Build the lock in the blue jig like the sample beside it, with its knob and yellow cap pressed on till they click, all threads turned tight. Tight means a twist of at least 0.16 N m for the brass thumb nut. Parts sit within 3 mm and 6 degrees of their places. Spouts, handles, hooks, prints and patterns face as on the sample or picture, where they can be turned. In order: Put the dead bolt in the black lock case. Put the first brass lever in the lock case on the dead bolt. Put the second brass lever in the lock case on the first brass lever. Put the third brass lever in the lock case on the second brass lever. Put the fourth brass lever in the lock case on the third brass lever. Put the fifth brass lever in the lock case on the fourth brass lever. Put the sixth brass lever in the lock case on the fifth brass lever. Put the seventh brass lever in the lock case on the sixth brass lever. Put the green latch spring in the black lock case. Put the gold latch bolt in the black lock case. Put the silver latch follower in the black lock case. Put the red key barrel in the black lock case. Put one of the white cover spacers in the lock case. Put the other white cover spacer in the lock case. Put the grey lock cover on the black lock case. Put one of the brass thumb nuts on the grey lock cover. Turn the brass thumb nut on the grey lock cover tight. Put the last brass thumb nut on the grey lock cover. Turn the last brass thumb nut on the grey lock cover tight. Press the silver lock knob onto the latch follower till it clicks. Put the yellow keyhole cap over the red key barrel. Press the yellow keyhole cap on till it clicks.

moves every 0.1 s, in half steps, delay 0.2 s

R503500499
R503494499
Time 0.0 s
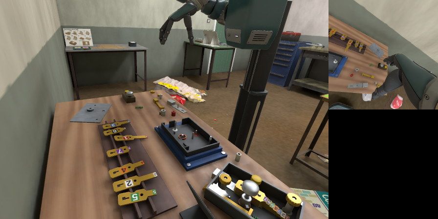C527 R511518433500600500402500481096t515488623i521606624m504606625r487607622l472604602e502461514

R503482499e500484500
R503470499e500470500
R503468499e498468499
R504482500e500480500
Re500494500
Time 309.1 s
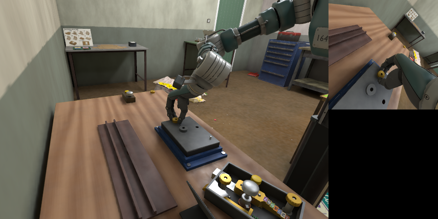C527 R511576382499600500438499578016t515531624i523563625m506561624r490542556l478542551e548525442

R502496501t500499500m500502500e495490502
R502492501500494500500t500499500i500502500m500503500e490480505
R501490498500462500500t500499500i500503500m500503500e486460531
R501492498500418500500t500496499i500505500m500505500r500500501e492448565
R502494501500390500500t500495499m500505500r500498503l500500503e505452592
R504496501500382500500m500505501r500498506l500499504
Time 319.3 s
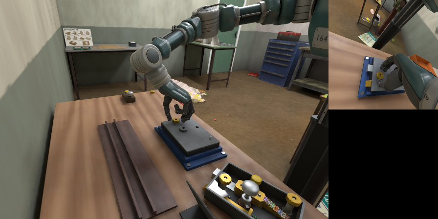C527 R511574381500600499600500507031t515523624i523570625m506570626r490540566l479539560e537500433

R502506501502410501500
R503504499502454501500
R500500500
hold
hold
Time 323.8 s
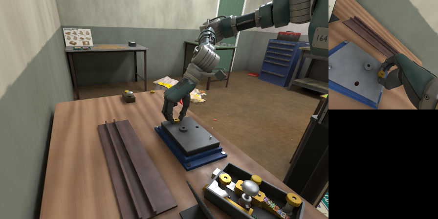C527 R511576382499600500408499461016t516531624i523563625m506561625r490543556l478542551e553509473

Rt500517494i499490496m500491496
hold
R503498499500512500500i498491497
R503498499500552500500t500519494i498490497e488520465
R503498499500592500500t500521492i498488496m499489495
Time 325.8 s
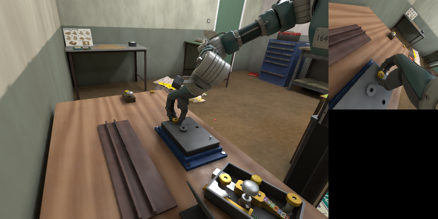C527 R511576382499600500439499579019t515527624i524563625m506561625r490543556l478542551e549528442

R502494501501392498500t500496500i500506500m500507500r500498504l500498504e501450592
R504496500501382498500i500504500m500506500l500499503
R503498499500380500500m500505500r500498507l501498506e519448602
R503498497500380500500r500500504l500499503
R503498497500382500500r500500502l500500503
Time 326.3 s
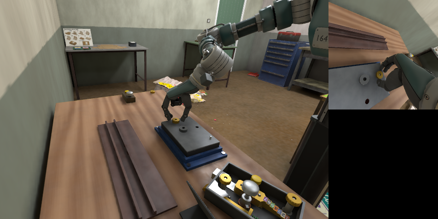C527 R511574382500600501401500516030t515524624i524569625m506569625r490541559l478541554e549519458

R503500497498384499500r500500502l500500502e519444563
R501498496498396499500r500500502e503430542
R501496498497414501500
R501496496497426501500r500500502l501500501
R503498499498432499500
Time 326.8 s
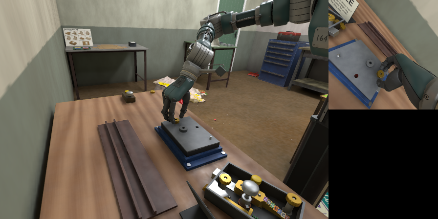C527 R511575382499600502430501429031t515523624i524569625m506570625r490541564l478540558e553505475

R501498498498434499500
R501498498500436500500r500499501l500499501
R501500496500436500500e488504480
R503500497500428500500
R503498497498416499500
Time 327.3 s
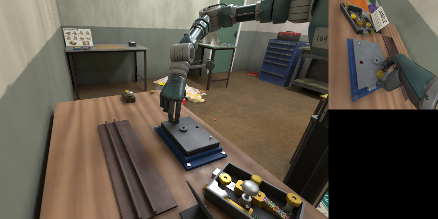C527 R511574382499600501480501402031t515523624i524569625m506570625r490540566l479539559e550496473

R506498496498404499500e475530443
R504498495500394500500
R503498497500386500500
R503498497500380500500e461508389
R504500500502380501500
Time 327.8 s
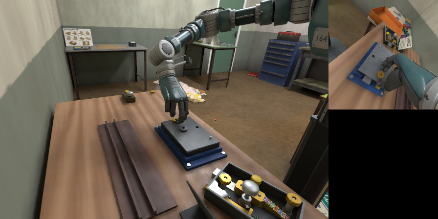C527 R511574382499600500555501417031t515523624i524569625m506570625r490540566l479539560e545502462

R503498499502380501500
R504500500502380501500e481492392
R503498499502380501500
R502500501503380503500e492480422
R504504501503380503500
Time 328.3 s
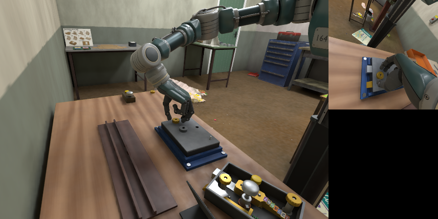C527 R511574381500600498600500505031t515523624i524569625m506570625r490540566l479539560e538502436

R501506503503388503500
R502506501502426501500
hold
hold
R500498500502500501500
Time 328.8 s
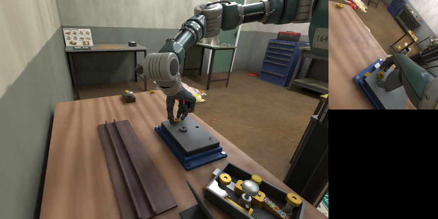C527 R511575382500600499563501577031t515523624i524569625m506570625r490540566l479539560e537498424

R503498499e499494491
hold
hold
hold
R503502499t500505500i500496500m500495500
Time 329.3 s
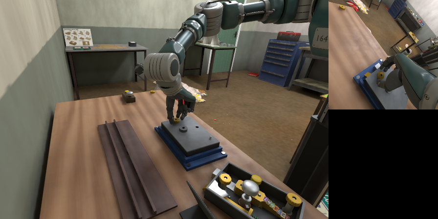C527 R511575382500600500563500578031t515523624i524569625m506570625r490540566l479539560e536497424

R503504499499498502500
R503504499i499495500
Rt500504500i499495500m500495500
Rt500499500i500495500
R503500499500508500500t500506498i500498499m500498499r500500499
R503500499500546500500t501516495i499495498m500495497r500500497l501501498
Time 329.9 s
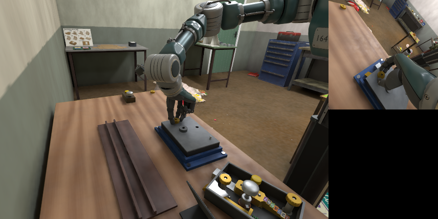C527 R511576382499600500562501578021t515528624i523563625m506564625r490540566l479539560e536498424

R503498499500590500500t502526491i498491496m500491495
R503498499500616500500t503526491i498489496m500490496r500500497l501501497e505522536
R504498500500622500500t503525491i498488496m500489496r500500497l501500497
R504498500500624500500i498488496r500500497e509514576
R504498501498624499500r500500497l500500498
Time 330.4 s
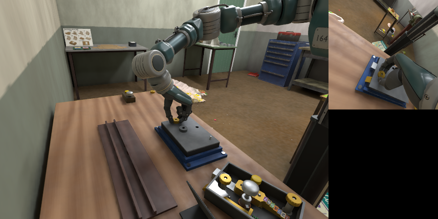C527 R511576381499600500596501529016t515531623i524562624m506561624r490540563l479540557e537501427

R502498501497624501500t504525490r500500497l500500498e520508609
R502498501499624502500
R502498501500624500500m499489495r500501497l500501498e533496609
R502498501498622499500
R503498499497610501500
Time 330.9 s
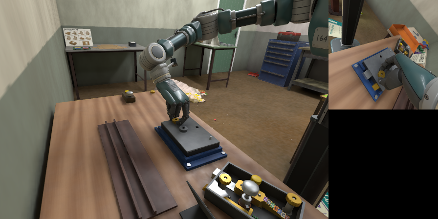C527 R511576381499600501572502431015t515531623i524562625m506562624r490540559l479540554e541504451

R503498499499598502500t504524491i498487495r499501499l500501498e526464566
R503496499497580501500
R503496499497548501500
Rr500502499
R501496498500504500500t505523492
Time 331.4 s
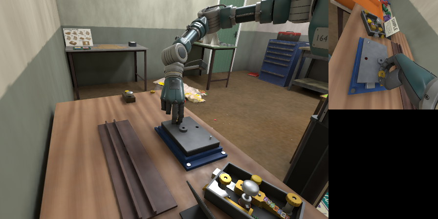C527 R511576382499600500497500400015t514532623i524562625m505562624r490541557l478541551e548498470

hold
hold
R503498499501520503500e496472500
R503498499501538503500t505521492i497488496
R503498499502548501500m500489495e490446494
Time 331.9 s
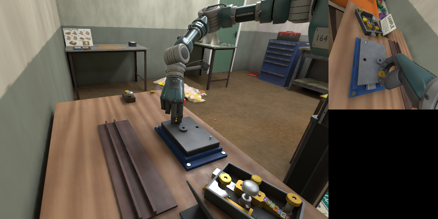C527 R511576382500600500493500400015t515532624i524562625m506562624r490543556l478541551e549497471

R502498501500548500500
R503498499500550500500t505520493
R504498500500558500500i498488496m500490495
R503500499500564500500
R502498501500568500500
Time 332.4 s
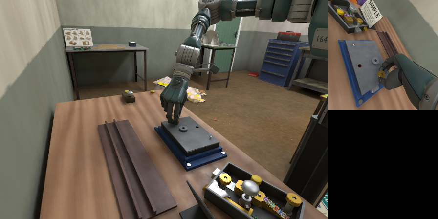C527 R511576382499600501454500411015t513532624i524563625m506562624r490543556l478541551e547488471

R502498501500580500500t510520493m499489495
R503500499500600500500e496558471
R503498499499616502500
R503498497499624502500e474552422
R503498497502626501500t514519493i496487495m500493497
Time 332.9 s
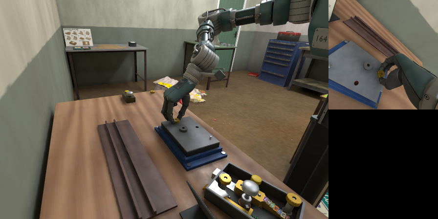C527 R511576382500600500407500462014t511533623i525563625m506560623r490543556l478541551e550501471

R505498493502626501500m500499500e474550396
R504498491502626501500t514515495i497488496e483550395
R502496488500624500500t514513496i499490497e485534395
R501496487500602500500e484506414
R499496487500558500500t507513496i500493498m500499500e487492450
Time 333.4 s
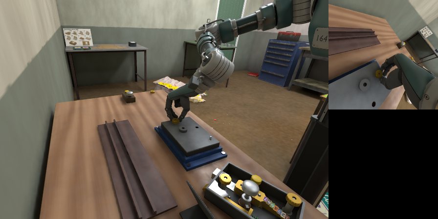C527 R511576383499600500423499564006t510536622i523560624m506554621r490543556l478541551e544514450

Rt507509498i500494499m500499501
R494496489t507505499i500495499m500500501
Rt508501501i500497500m500502502
Rt508500501m500503502
Rt509497501i500501500m501505502r500499502l500500501
Rt509491502i500506500m501509501r500497503l501498505e494486498
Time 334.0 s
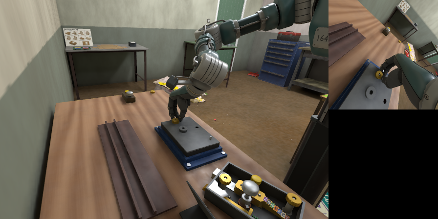C527 R512576383499600501450499587002t507539622i523559625m506554623r490543556l478541551e543515439

R498492489498496499500t509486502i500510500m501512501r500498508
R498488489498494499500t510486503m500511501r500499505l501498507e491476501
R500488494500466500500t511489502r500500503e492468521
R504492500501432498500r500500502e495460547
R505494504501408498500t500499500r500500502e500458566
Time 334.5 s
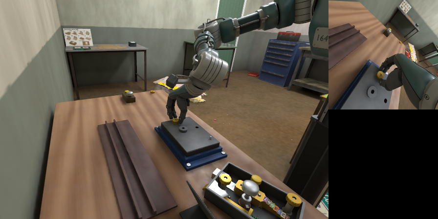C527 R511575381499600500449499586026t513526624i524568625m507567625r490540562l479539556e541513439

R504496501501404498500t498501500r500500502l500500501
R503498499500404500500t498502500r500500502
R503502497500406500500
R503504497500406500500
R503506499500408500500
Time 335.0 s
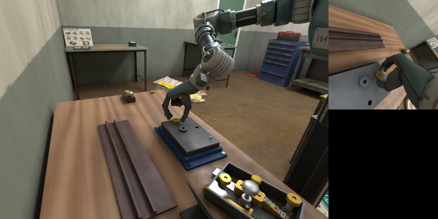C527 R511574382499600501405499531032t515523625i524570625m506570625r490540565l479539559e542503454

R501504498498438499500
R501502498498474499500
hold
R503500497500500500500
R503498499
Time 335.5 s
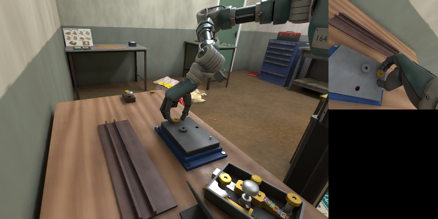C527 R511575382499600500404499472031t515523625i524570625m506570625r490540566l479539560e547499467

hold
hold
hold
R500500496t500503500i500499500m500498500
R498502493500498500500t500506500i500496500m500495500
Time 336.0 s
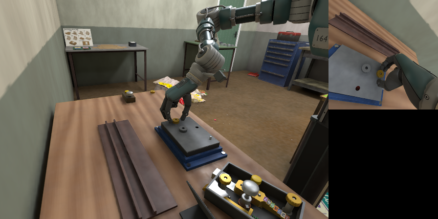C527 R511575382499600500404499472031t515523625i524570625m506570625r490540566l479539560e547499467

Rm500495500
Rt500505500i500496500m500495500
Rt500500499i500496500m500495500
Ri500496500
Rt500505499i500499500m500498499
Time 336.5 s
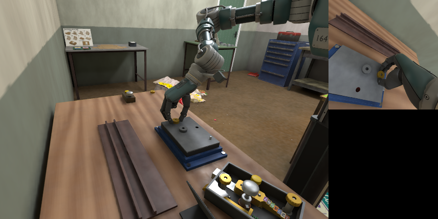C527 R510576381499600500404500471021t515529625i524565625m506564625r490540566l479539560e546499466

Rt501517496i499494498m500494497r500500498l500501498
Rt502527491i498490496m499490495r500500497l501500497
Rt503528490i498488496m499489495
Ri498487496m499488495r500500497l501501497
Rt501514496i499493498m500494498r500500499l500501500
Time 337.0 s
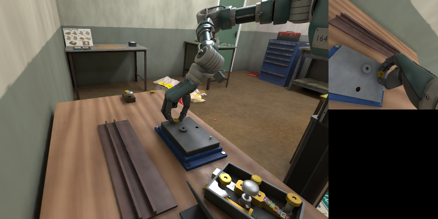C527 R511576381500600500404500471016t515531624i524563625m506561625r490540564l479539558e546499466

R501498498499498502500t500499500i500501500m501500500r500500501l499500501
R501496498t500499500m501502500
R501494498t500498500i500502500m500503500
R501490496500476500500t500499500i500502500m500503500r500500501e502478511
R503490497501432498500t500498500i500503500m500503500e507454526
R503492499500410500500t500496499i500504500m500505500r500500501l501500501e508444529
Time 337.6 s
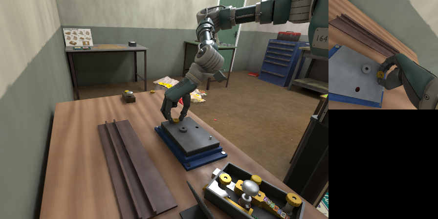C527 R510575381499600500405499469021t515528625i524565625m506563625r490540563l478539557e547499467

R502496501500420500500t500496500m500505500r500500502e501444513
R503498499500436500500i500502500l501500502
R503498497500444500500i500501500
R503498497500448500500
R501498498500454500500e483448466
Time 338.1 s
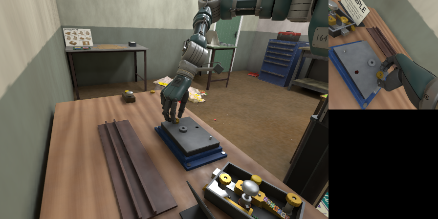C527 R510574381499600501442500419030t515524624i524569625m506569625r490540566l479539559e547487470

R498498499499460502500
R503500499499462502500
R507500498500462500500
R507498498501462498500e515572527
R505498498500460500500e511574515
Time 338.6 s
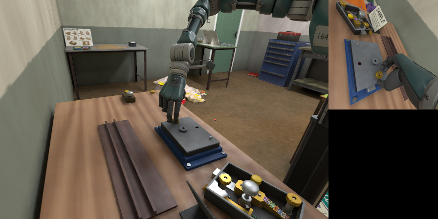C527 R510574381498600500476500403031t515524624i524569625m506570625r490540566l479539560e544479465

R503500497500444500500e511586504
R503498499500420500500e500586477
R504502500500400500500
R503498497500388500500
R502498494500382500500
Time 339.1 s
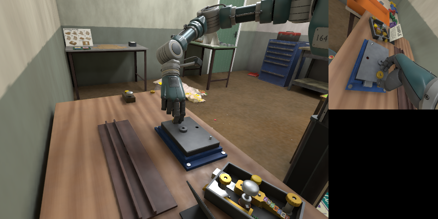C527 R510574381499600500526500403031t515524624i524569625m506570625r490540566l479539560e547498467

R504498495502378501500e462504382
R503498499501378503500
R502498501501380503500e475482387
R504500501502380501500
R502498501504380501500e489476406
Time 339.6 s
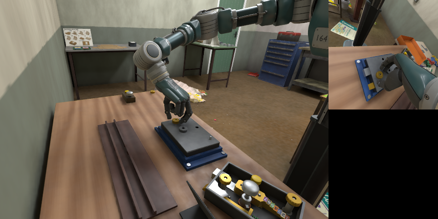C527 R511574381499600499592500462031t515524624i524569625m506570625r490540566l479539560e539503444

R502500501503378503500
R500502500503380503500
R500504500503400503500e498482461
R500502500503444503500
hold
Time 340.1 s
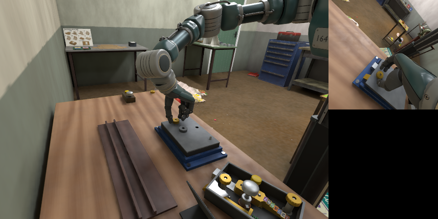C527 R511575381500600499574500567031t515524624i524569625m506570625r490540566l479539560e537498425

R502500501502498501500
hold
R501498498500500500500t500503500i500499500m500499500
R503500497t500506500i500496500m500496500
R503504497500498500500
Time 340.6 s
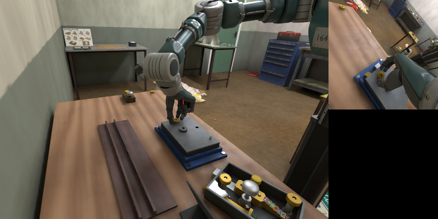C527 R511575381500600500563500578031t515524624i524569625m506570625r490540566l479539560e536496423

Rt500505500i500496500m500496500
Rt500504500i500496500m500496500
Rt500499500i500496501m500496501
R502500501500504500500t500503499i500499500m500499500
R502500501499536502500t501514496i499495498m500496498r500500498l500500498
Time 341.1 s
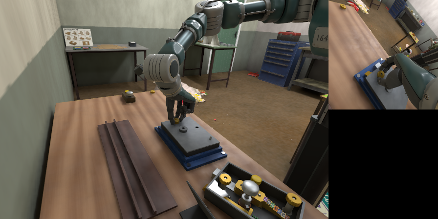C527 R511576381500600500562500578020t515530625i524565625m506564625r490540566l479539560e536497422

R503500499499576502500t503525491i498491496m500492495r500500497
R503500499500602500500t504527490i498488496m500490495l501500497e503520527
R502498501500608500500t506527489i498488496m499488495r500500497
R504498500500608500500t510526490r500500497l501501497
R504498500498608499500t513525490m499486494e509514576
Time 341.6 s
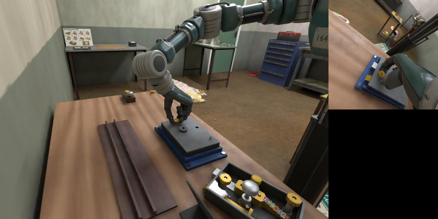C527 R510576381499600500593501537015t509533623i524562625m507564624r490540563l479539557e537500425

R505498498498608499500t515525491m500487495r500500497l500500498
R505498493497608501500t515524491i497492497r500500497l500500498e517504594
R503498493497608501500t516523492l500500498e524504599
R501498498500604500500t516521493i498492498m499490496r500501498l500501498e527494596
R504498501498572499500t516518494i497491497m499496498l500501498
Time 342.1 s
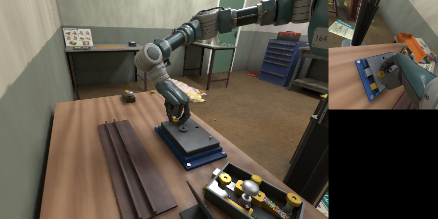C527 R510576381499600500586501448013t508534623i524562625m506561624r491540559l479540554e539502445

R509498504500532500500t514513496i498492498m500503502r499501498
Rt506508498i499494498m500505502r499501499l500501499
Rt507506499i499495499m501505502r499501499
Rt507504499i499496499r500502499
Rt508503499i499497499m500502500r500501500
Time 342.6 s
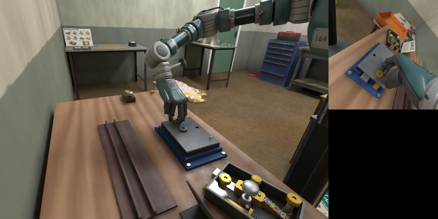C527 R510576380499600499557500418010t508536623i524563625m506558623r490541557l478541551e543501458

Rt508498500i500501499m500505501r500500503l501499503
R507498505501496498500t508492501i500505500m500508501r500499504
R507494505t507490502i500506501m500509502r500498508l501498507
R506494502502476501500t505492501i500506501m500506501
R501498498501434503500i500503500
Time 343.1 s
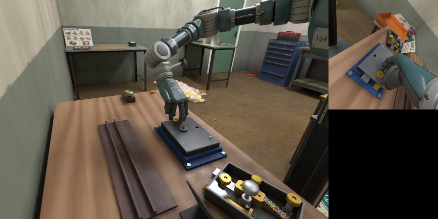C527 R510575380499600499558500418019t511530623i524565625m506564624r490542559l479541553e543501458

R500502496502418501500t501498500r500500502l500500502
R502502494501446498500
Rt500501500r500500501
hold
hold
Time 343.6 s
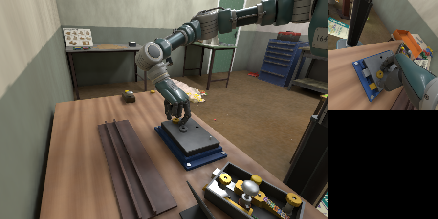C527 R510575380500600500586500449032t515523624i524570625m506570625r490540565l479539559e540503447

hold
hold
hold
hold
R504502500499498502500t499502500i500498500m500498500
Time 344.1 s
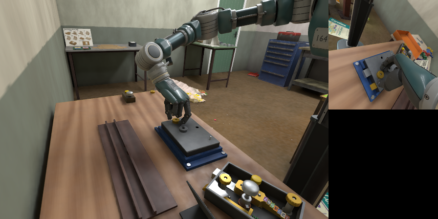C527 R511575381500600500586500449031t516524624i524570625m506570625r490540566l479539559e540503447

R505504498499496502500t499505500i500496500m500495500
R505504498i500496500
Rt500505500i500496500m500495500
Rt501500500i500496500m500495500
R503498499502508501500t500499500i500496500e499494502
R503500499502546501500t500504499i500499500m500499499e509494538
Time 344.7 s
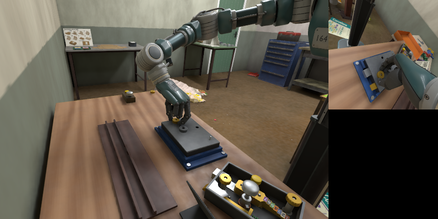C527 R511576381499600499587501451022t515528625i524566625m506565625r490540566l479539559e540503447

R503500499499590502500t501515496i499496498m500496497r500500498l500500499
R503500503497618501500t502525492i498491497m500491496r500500497l500500497e536490606
R504498501498620499500t504528490i498488496m499490496
R505496498498602499500t507525490m499489495r500500497
R503496497498582499500t511524491i498488496m499486494r500500497l501501498e516464543
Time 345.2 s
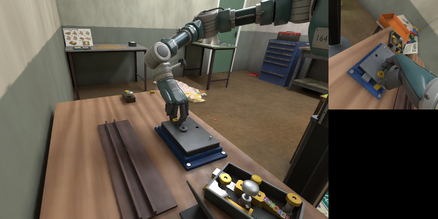C527 R510576381498600500553501415015t511531623i523563625m506561624r490540564l479539558e544501460

R503496497499570502500t515522492l501501498
R503496497499558502500t517519494i498491497m500489495r500500497l501501498e498450510
R509496499498536499500t517516495i498491497m500493497l500500498
R511496498498514499500t510515496i499491498m500496499r500501497l500500498
Rt509511497i499493498m500499500l500500498
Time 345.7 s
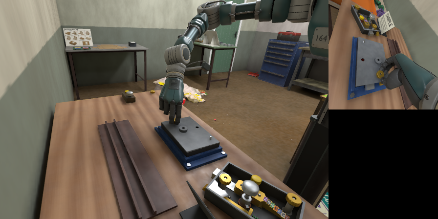C527 R510576381498600501485500401008t507536622i524562625m505556623r490540560l479540555e547492470

Rt509507499i499494499m501500501r500501498l500501498
Rt509505500i499496499m501501501
Rt509502500i499497499m501503501r499500500l500501500
Rt509495501i499502499m500508501r500499504l501498502
Rt509489502i500507500m500513502l501498506
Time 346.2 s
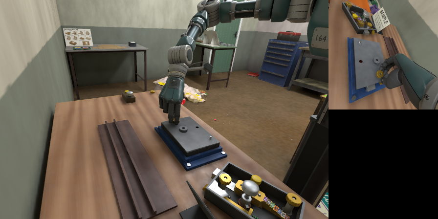C527 R510576381498600499479499402009t506536623i525563625m506556624r490541557l478541552e547490471

Rt508489501i500508500m500513501r500499508l500499504
Rt505491501i500507501m500509501l500499503
Rt502495500i499503500m500504500r500501503l500500502
Rt500499500m500501500r500501502l501499502
Rl500500502
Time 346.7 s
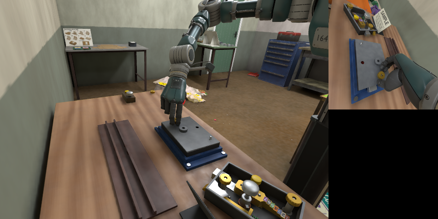C527 R511576381499600500479499402031t515524624i524570625m506570625r490540564l479539557e547490470

hold
hold
R503478499t500499500i500501500m500501500
R501460503
R497456518500502500500
R494468538502504501500
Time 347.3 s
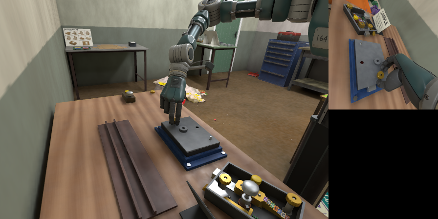C527 R511573381499600500479499402034t515522624i523572625m506572625r490541566l478539559e547490471

R483480566500508500500
R475490587500510500500e539496554
R471500604500512500500
R471500609500512500500
R470502611500514500500
